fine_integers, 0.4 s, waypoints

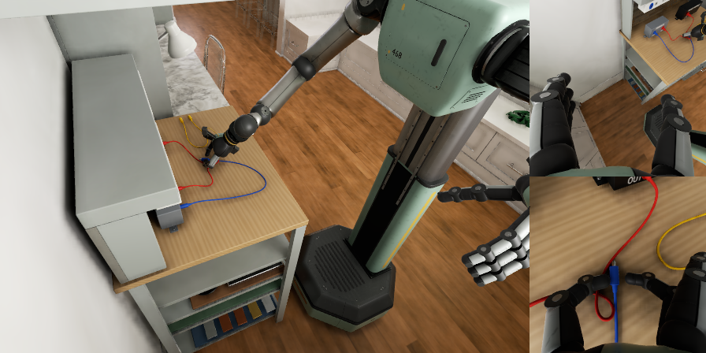R 615 -331 7, 55 -36 -75, -41 -90 13, 19, tips 0 -19 129, 23 101 131, 0 17 131, -23 102 129. L 386 404 414, 65 -34 -68, -56 -82 -13, 126, tips 0 76 145, 23 -74 147, 0 -74 147, -23 -74 147. Base. Camera 788 517 783, -32 -63 -71, -91 41 5
61535,-33114,711,26633,-5094,9421,1870,0,-1925,12876,2303,10071,13090,0,1715,13074,-2303,10246,12883,38578,40383,41429,26211,-8947,12037,12610,0,7575,14485,2303,-7408,14653,0,-7408,14653,-2303,-7408,14653,0,0,0

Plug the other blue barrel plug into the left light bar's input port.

61550,-33152,508,26622,-5088,9414,1469,0,-1612,12958,2303,10272,12890,0,1315,13074,-2303,10224,12895,38624,40387,41417,26211,-8943,12029,12610,0,7576,14485,2303,-7410,14652,0,-7410,14652,-2303,-7410,14652,-4,0,-1
